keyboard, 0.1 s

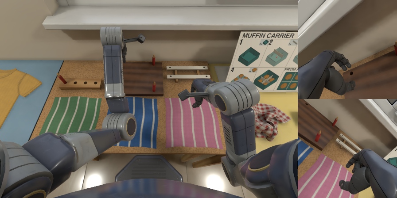R 177 468 267, 0 100 0, 1 0 100, 23, tips 15 20 125, 15 74 125, 6 44 74, -10 40 66, -21 39 60. L -128 494 531, -1 100 6, 16 6 -99, 36, tips 15 -21 124, 24 -72 125, 6 -72 125, -10 -40 66, -21 -39 59. Base. Head 0 60. Camera 622, 0 87 50, 100 0 0

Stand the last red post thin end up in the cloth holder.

L> a23 f1 s6 e1
